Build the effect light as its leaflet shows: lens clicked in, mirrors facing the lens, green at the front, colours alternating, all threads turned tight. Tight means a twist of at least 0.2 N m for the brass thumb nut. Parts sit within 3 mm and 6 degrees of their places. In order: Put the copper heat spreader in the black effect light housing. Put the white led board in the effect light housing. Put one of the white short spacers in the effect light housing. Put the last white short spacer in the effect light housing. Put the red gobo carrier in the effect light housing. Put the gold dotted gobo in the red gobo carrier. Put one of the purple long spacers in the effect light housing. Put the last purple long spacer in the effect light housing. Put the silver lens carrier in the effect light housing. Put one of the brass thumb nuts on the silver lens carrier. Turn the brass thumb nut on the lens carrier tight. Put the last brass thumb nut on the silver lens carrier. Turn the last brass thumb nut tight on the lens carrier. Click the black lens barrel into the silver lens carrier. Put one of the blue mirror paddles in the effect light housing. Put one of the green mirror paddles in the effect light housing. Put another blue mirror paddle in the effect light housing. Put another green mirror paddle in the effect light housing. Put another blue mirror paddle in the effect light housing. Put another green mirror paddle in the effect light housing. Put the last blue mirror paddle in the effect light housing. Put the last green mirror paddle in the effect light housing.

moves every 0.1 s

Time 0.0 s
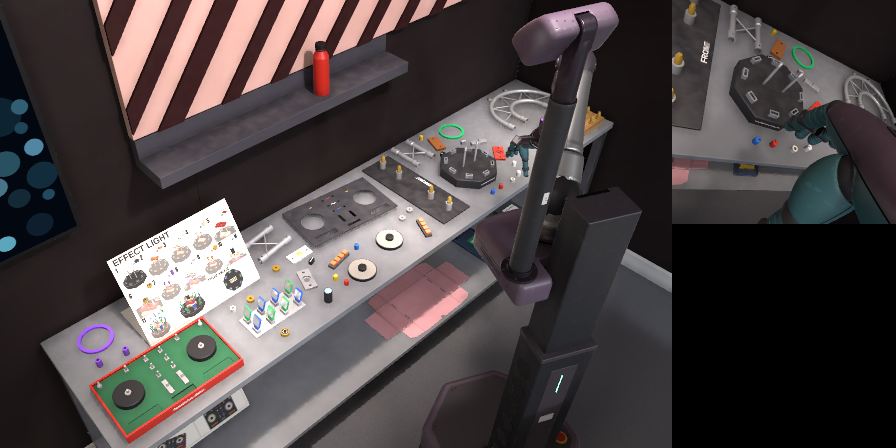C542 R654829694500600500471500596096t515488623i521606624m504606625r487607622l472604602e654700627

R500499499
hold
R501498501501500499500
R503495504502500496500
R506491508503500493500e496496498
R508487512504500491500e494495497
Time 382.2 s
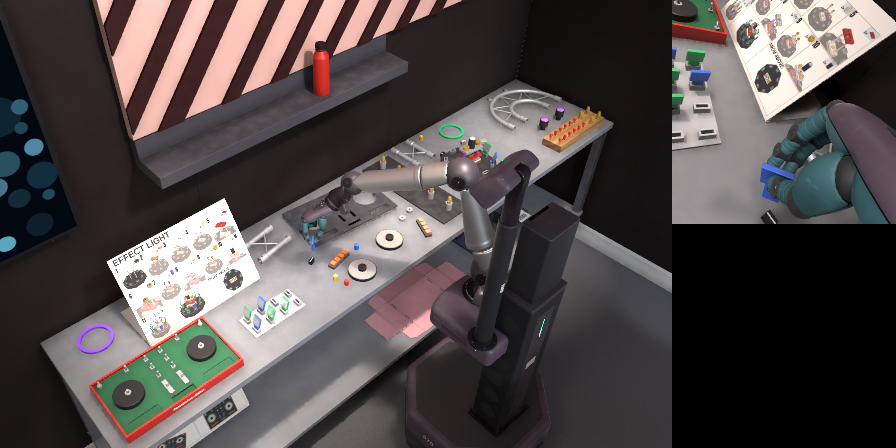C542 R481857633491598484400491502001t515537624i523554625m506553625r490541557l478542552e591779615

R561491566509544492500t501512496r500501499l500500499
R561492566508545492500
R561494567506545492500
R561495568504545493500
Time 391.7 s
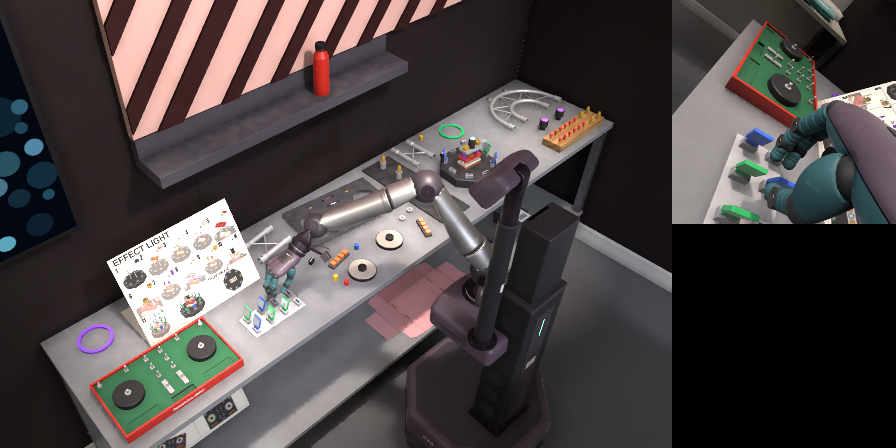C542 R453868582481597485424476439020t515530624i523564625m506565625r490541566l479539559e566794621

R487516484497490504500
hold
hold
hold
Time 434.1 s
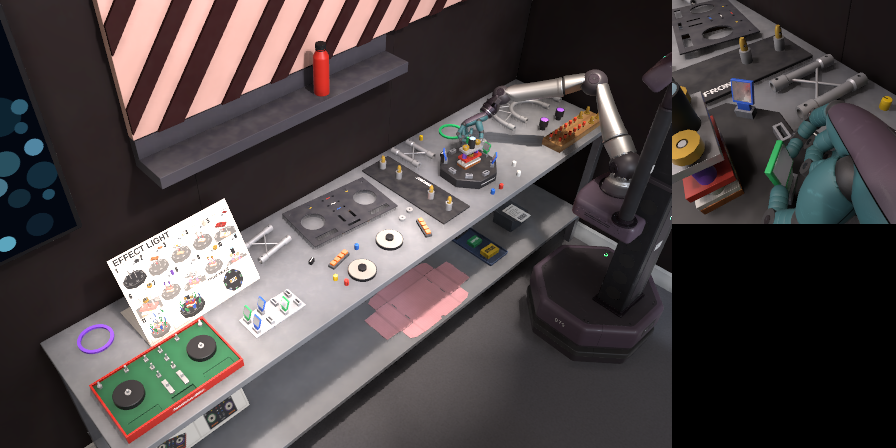C542 R634877793492577436401501515016t516524606i517567608m507544568r490542559l479541554e749814805

hold
hold
hold
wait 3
R501499499
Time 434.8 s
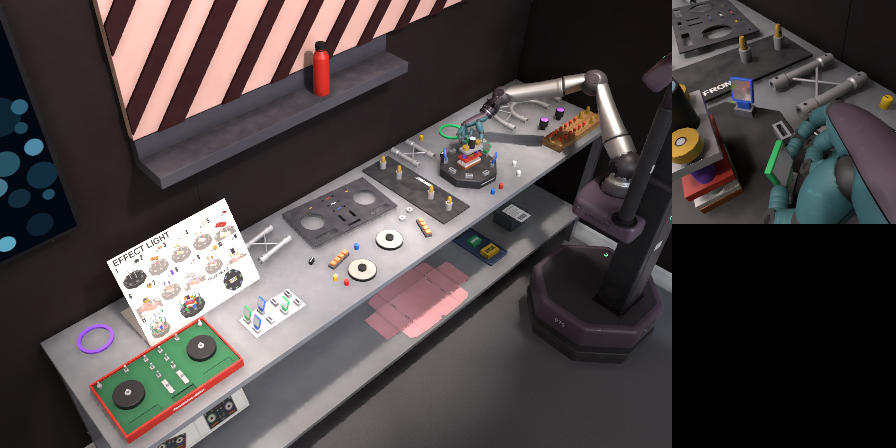C542 R634877793491577436401501515016t516524606i517567608m507544568r490542559l479541554e749814805

hold
hold
R501500499
R501502499
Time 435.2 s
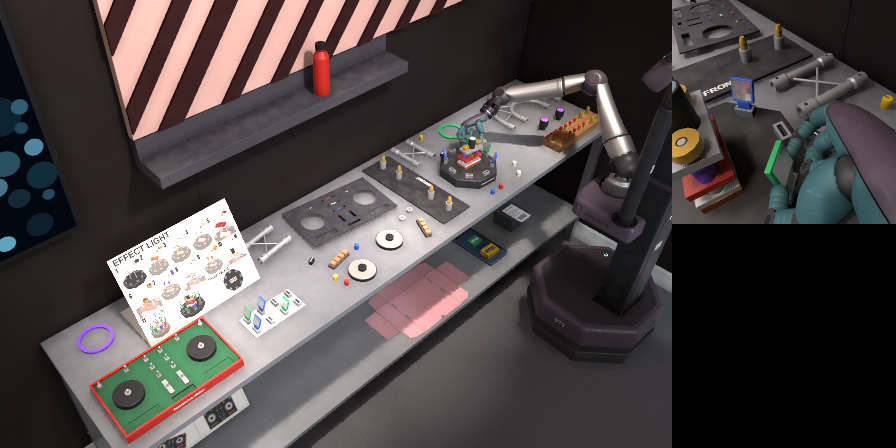C542 R634877793491577436401501515016t516524606i517567608m507544568r490542559l479541554e749814805

R501505499
R501507500
R501506500
hold
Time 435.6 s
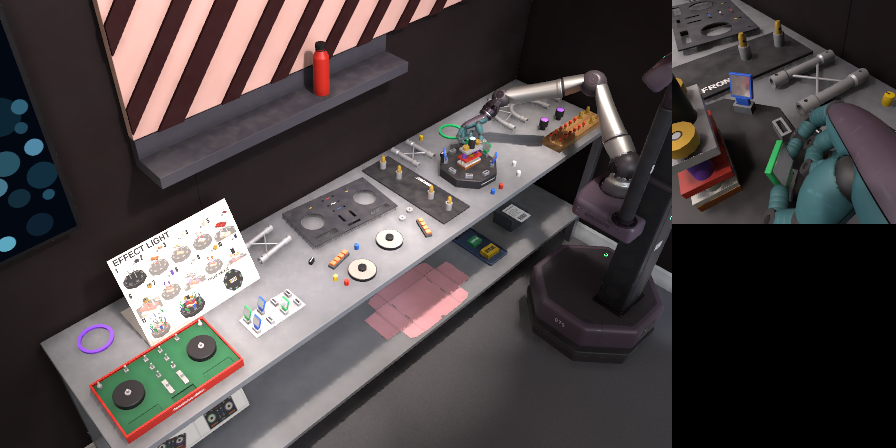C542 R634879793491577436401501515016t516524606i517567608m507544568r490542559l479541554e748815805

hold
hold
hold
Rt499500500i501498500
R501499499500500499500t500499500i500499500
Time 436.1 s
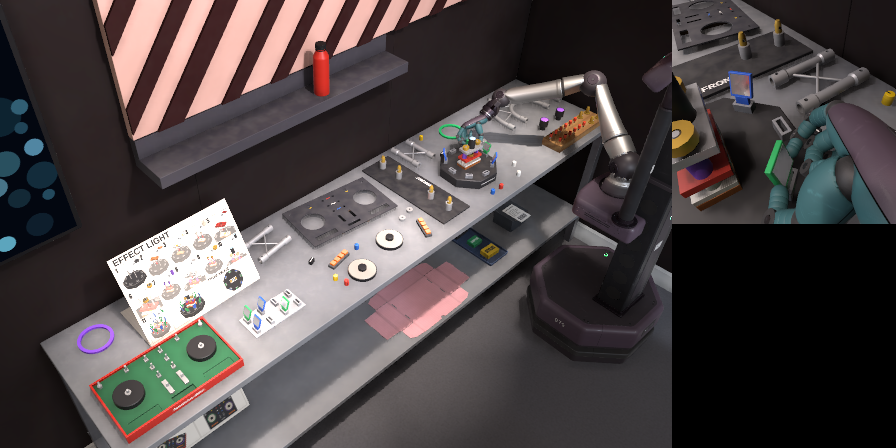C542 R634879793492577436401501515017t516524606i518567608m507544568r490542559l479541554e748815805

Rt500498500i500502500
R501499500500500500500t500496500i499504500
R501499500t498493501i499509499m500500502r500499502l500499501
Rt499495500m500500504r500498503l500498503
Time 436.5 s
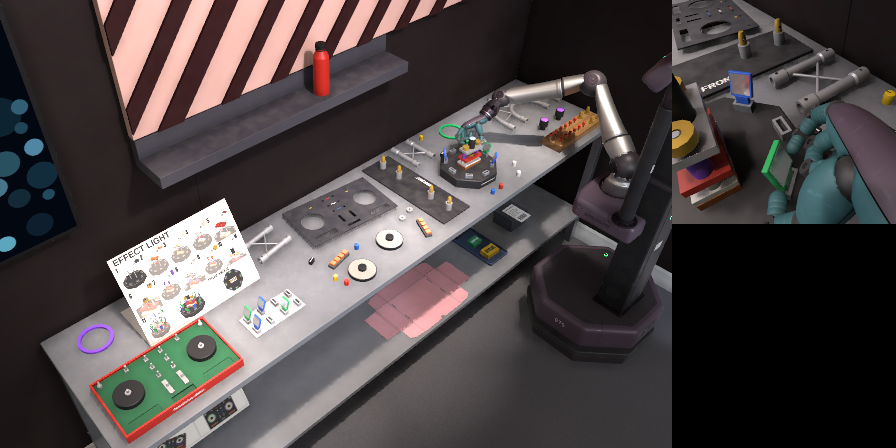C542 R634879793492577436401502515026t515518607i517574608m507544569r490541561l479540555e748815805

Rt500498500m500500505r500499505
R501497499l501499503
R501489499m500500502r500500502l500500502e502499500
R501478500r500500502
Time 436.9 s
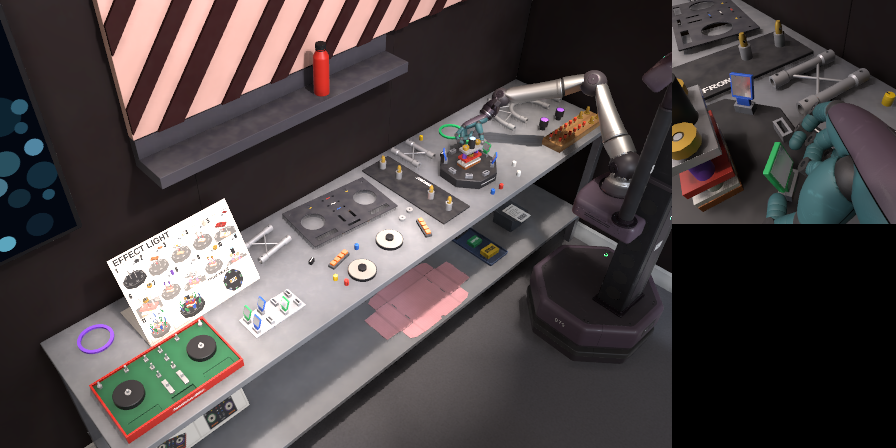C542 R634878793492577436401501515028t516517607i516577607m507544573r490540565l479539558e748814805

R501465500m500500501l500500501
R501456500
R501454500
R501459499
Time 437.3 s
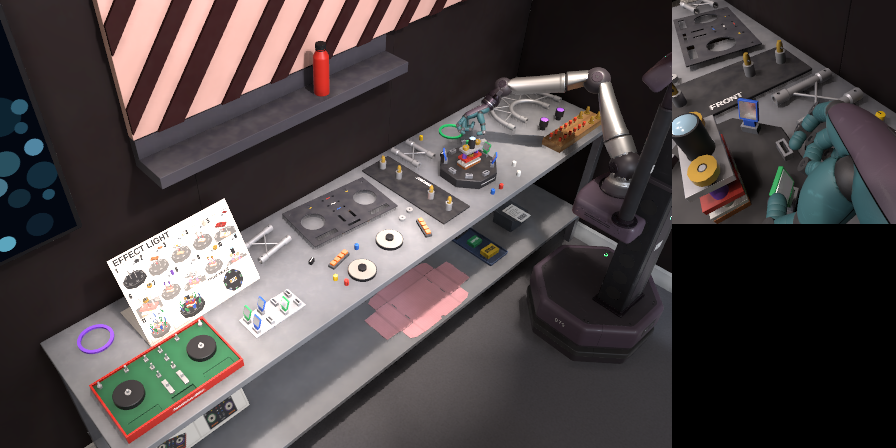C542 R634865793492577436401501515028t516517607i516577607m507544574r490540566l479539559e750810802

R501472499
R501484499
hold
hold
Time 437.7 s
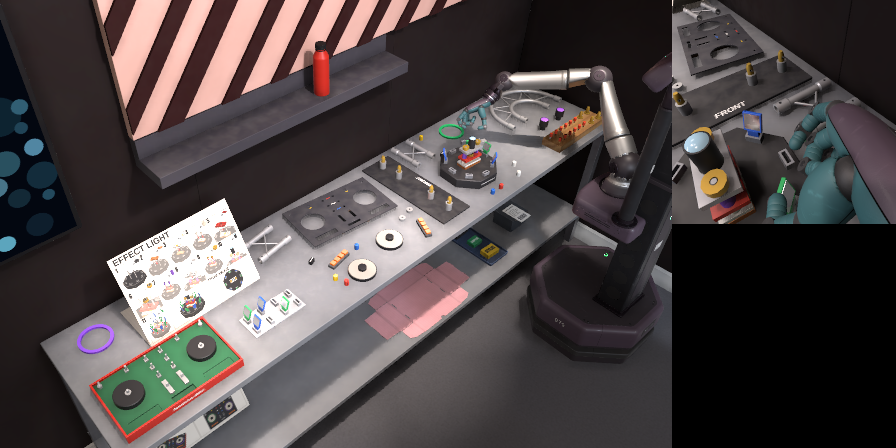C542 R634860793492577436401501515028t516517607i516577607m507544574r490540566l479539559e750807800

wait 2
Rt501500501i500501503m500500501
Rt502496508i500507511m499501512
Rt502486516i502518517m498514535
Rt498476515i504524513m499537546
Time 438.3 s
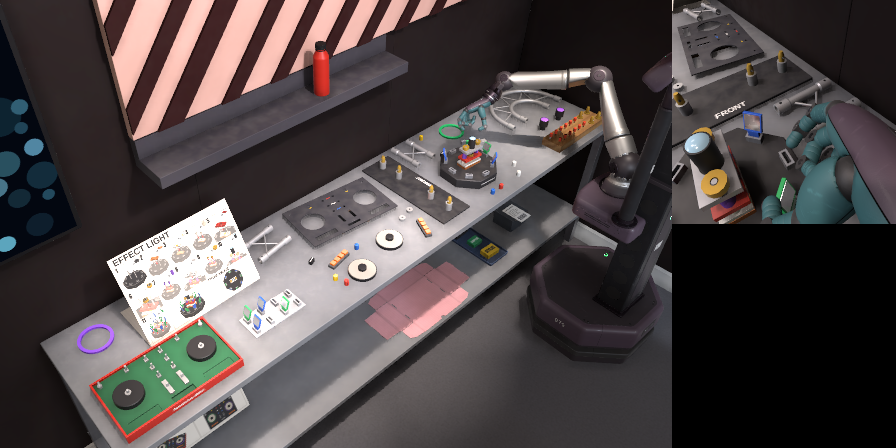C542 R634860793492577436401501515038t518512616i516586619m506545589r490540566l479539559e750807800

Rt499476508i507519506m501557537
Rt499485501m502548516
Rt499493499i504503499m501528502
Rm500510499
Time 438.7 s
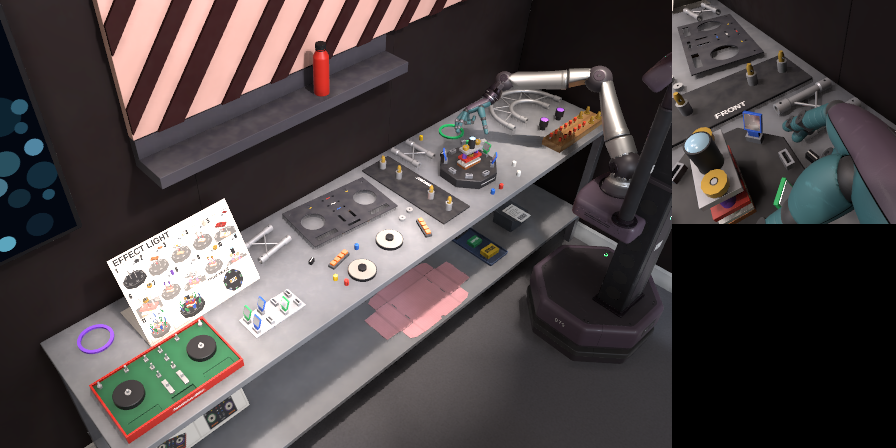C542 R634860793492577436401501515096t516489623i523604625m506603626r490540566l479539559e750807800

hold
hold
Ri500504499m500501500
hold
hold
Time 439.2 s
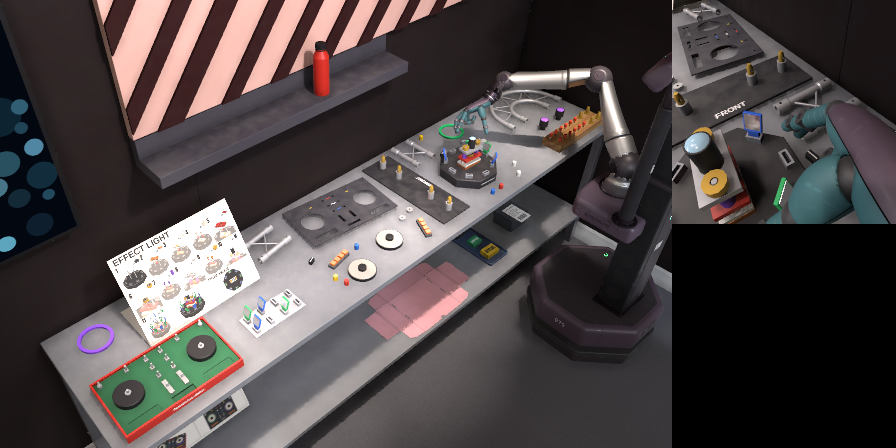C542 R634860793492577436401501515096t515488623i524605625m506606625r490540566l479539559e750807800

hold
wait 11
R508495503507510500500t500508501i500494501m500495500
R515491506515521500500t500516501i500486501m500488500
R522489508522530498500t500515501i500486501m500488500
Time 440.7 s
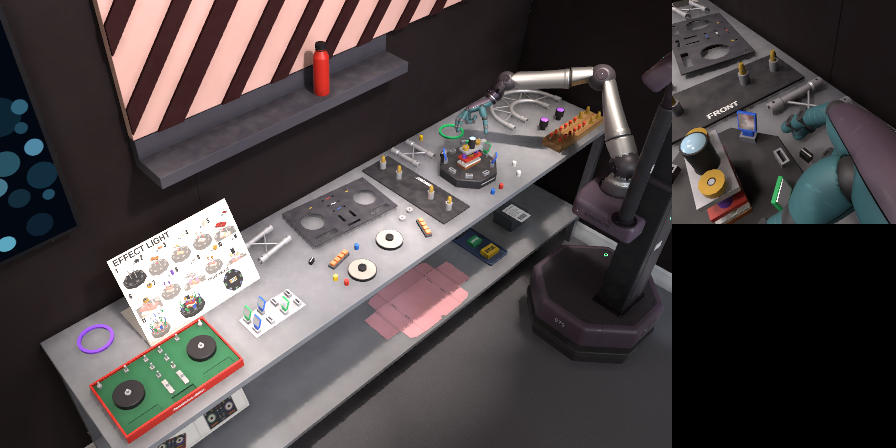C542 R635859794487580441403501522089t515496624i524599626m506601625r490540566l479539559e753802797

R526491509525535496500t500513500i500489500m500488500
R527494511526537494500t500513500i500489500m500488500
R526495512526537493500t500514500i500489500m500488500
R525493512524535492500t500514500i500489500m500488500e489465410
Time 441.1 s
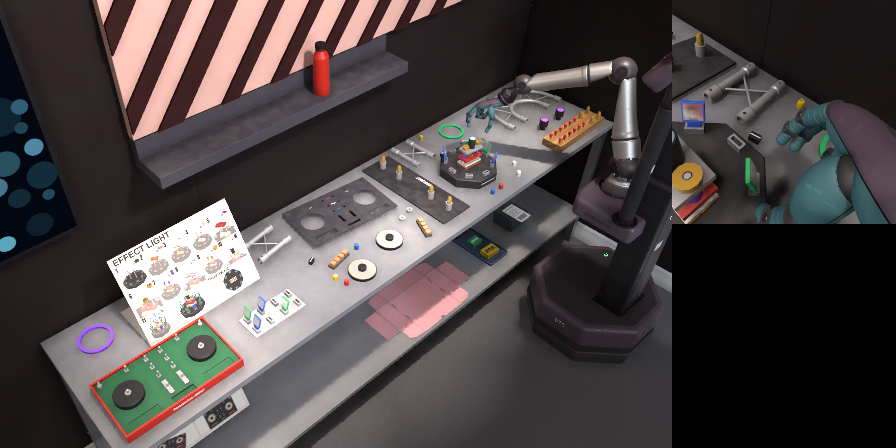C542 R642859798476593472418496557056t515513624i524583626m506585625r490540566l479539559e757782770

R523491512521532491500t500510500i500488500m500488500
R522491512520531489500t500509500i500488500m500488500
R521493513520533486500t500508500i500488500m500488500
R521494515520536484500t500502500i500494500m500495500
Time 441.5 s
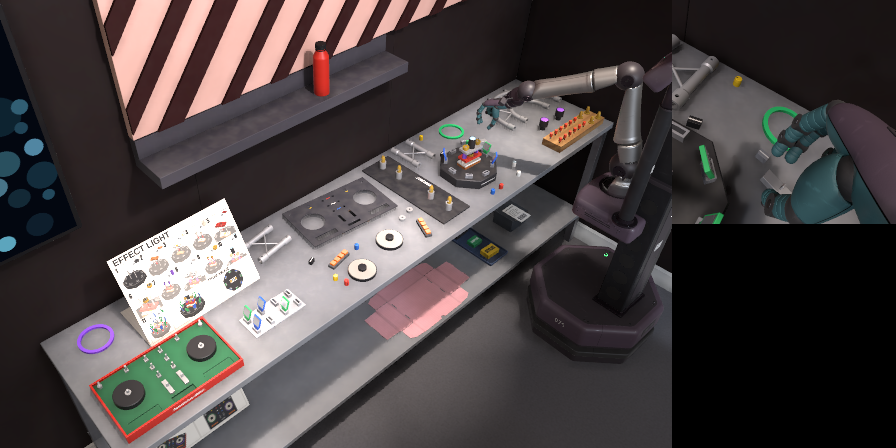C542 R649858803483599500440490580029t515525624i524568626m506570626r490540566l479539559e753777750

R521494518520538482500t500503500i500496500m500495500
R521495520519538479500t500501499i500498499m500499499
R521496520517538477500t501508498i500495498m500495498r500500499l500501499
R520498519514538475500t500502500i500498500m500499500r499500500l500500501
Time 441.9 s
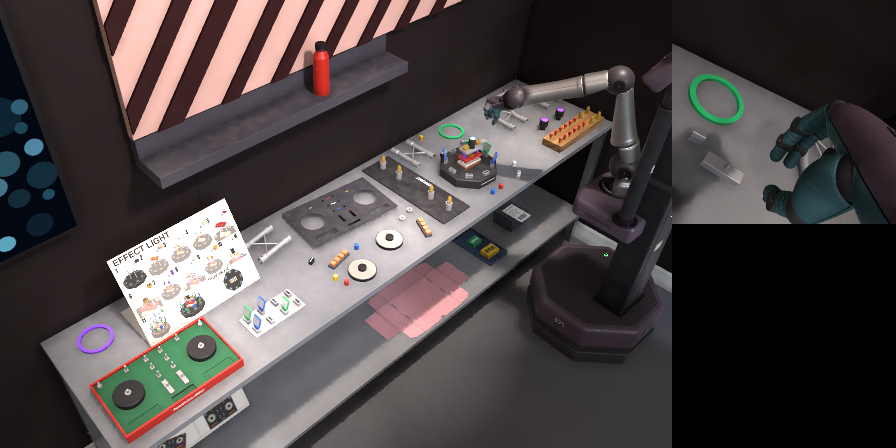C542 R657857809508597521473482595021t515529624i524563625m506566624r490540566l479539559e742779747

R518500518512539474500t501508498i499496499m500496499r500500498l500500499
R507503509509537474500t501513496i499494498m500493498r500500497l501500497
R489507494506532477500t500500501i500501500m500499500r500500501l501500500
R468509476503524482500t499493503i501505502m500503502r500500502l500500502
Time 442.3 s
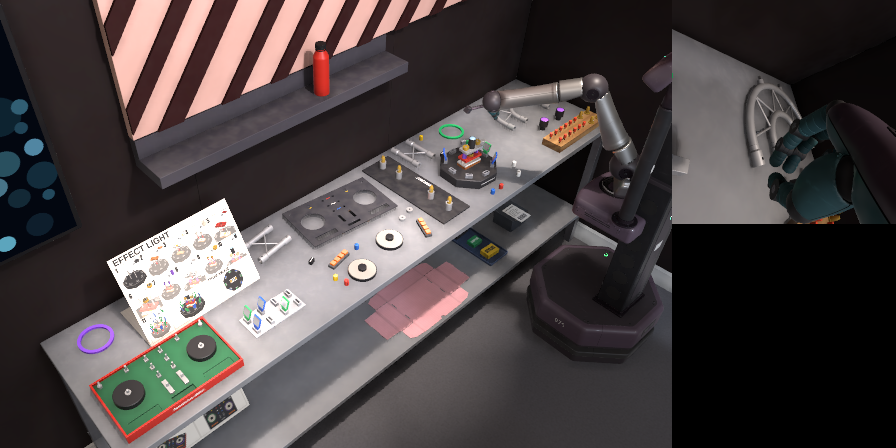C542 R661857814541589521505475597005t516539621i523558623m506560623r490540564l479539557e722790751

R451510459t499490503i501506502l500500502
R442509448500506495500m500502501l500500501
R439508444500501499500
R446508449
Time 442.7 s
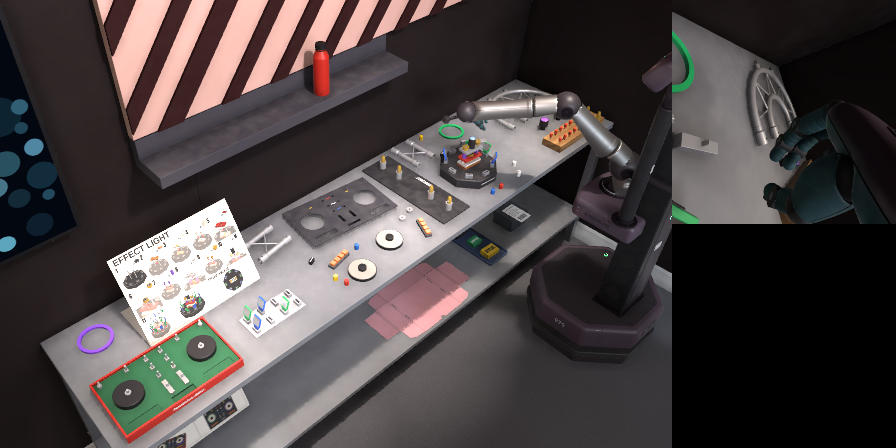C542 R645859800551584517514473595020t515529624i524564625m506564625r490540566l479539559e703806747

R458511460
R473511474
R487508486
R495503494
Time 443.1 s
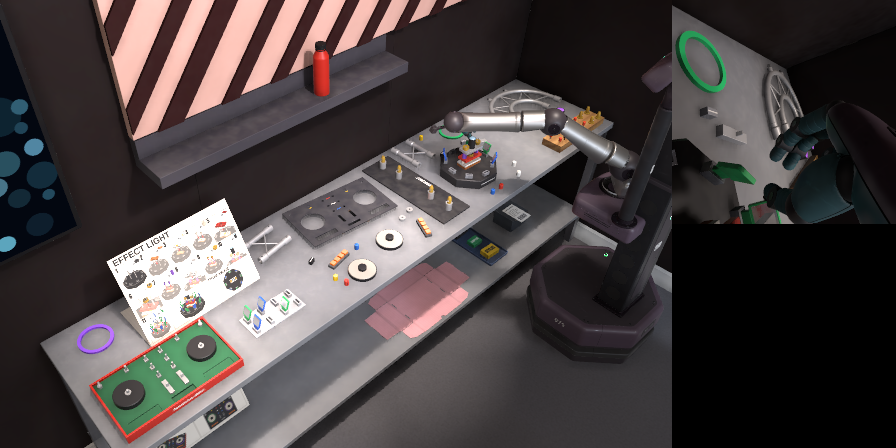C542 R633862790551584517514473595020t515529624i524564625m506564625r490540566l479539560e694819743

hold
hold
hold
hold
R501510502500499500500
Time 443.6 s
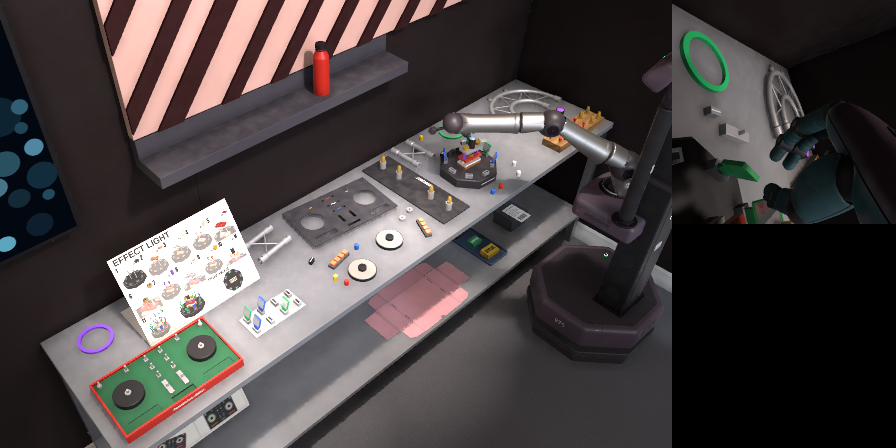C542 R633863789551584517514473595020t515529624i524564625m506564625r490540566l479539560e693819743

R501520505
R502528508500499500500e499505508
R502529508
R502521506
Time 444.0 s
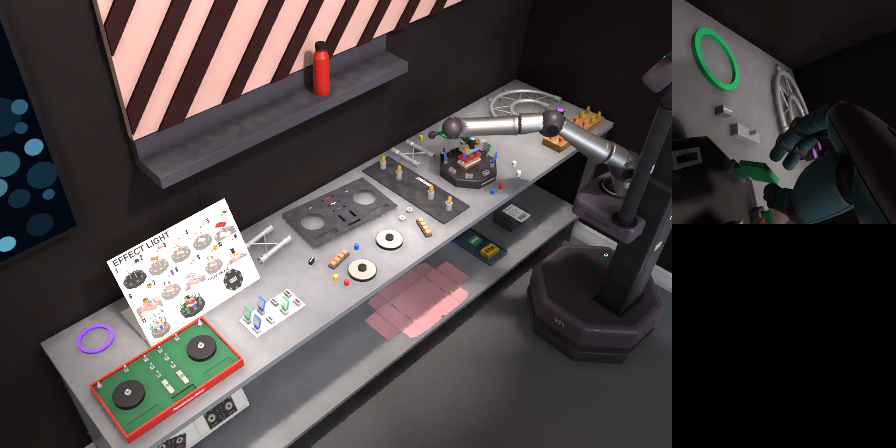C542 R633870791551584517513473595020t515529624i524564625m506564625r490540566l479539560e693820744

hold
hold
hold
hold
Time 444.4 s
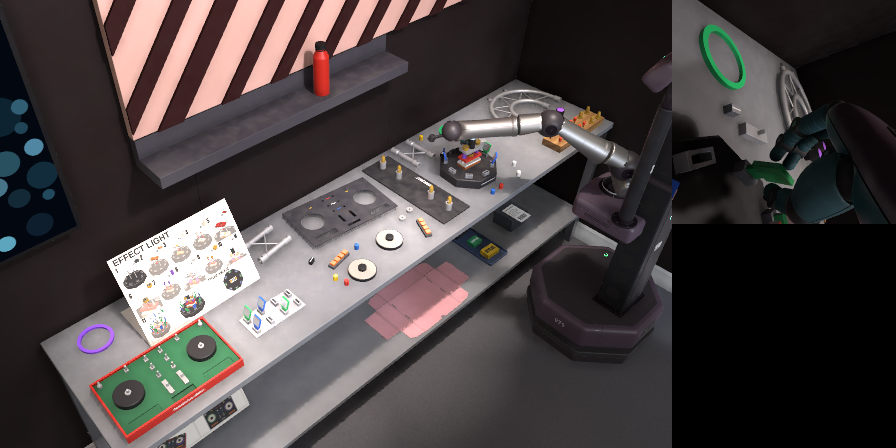C542 R633873792551584517513473595020t515529624i524564625m506564625r490540566l479539560e693821745

hold
Rt500506500i500495500m500495500
hold
Ri500495500m500495500
Rt500505500i500494500m500494500
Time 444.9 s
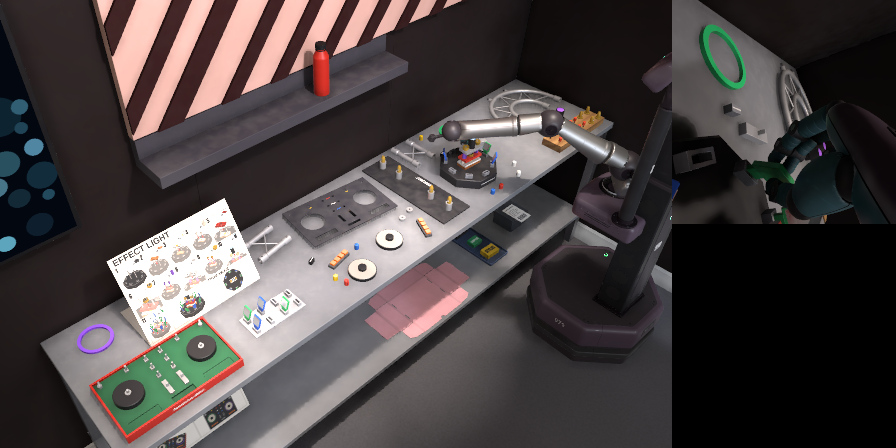C542 R633873792551584517513473595009t515535624i524559626m506559626r490540566l479539560e693821745

Rt500504500i500495500m500495500
Rt500504500i500494500m500494500
Rt500505500i500499500m500499500
Rt500504498i499497498m500497498
R502499500t501509497i498494498m500495497r500500498l500501498
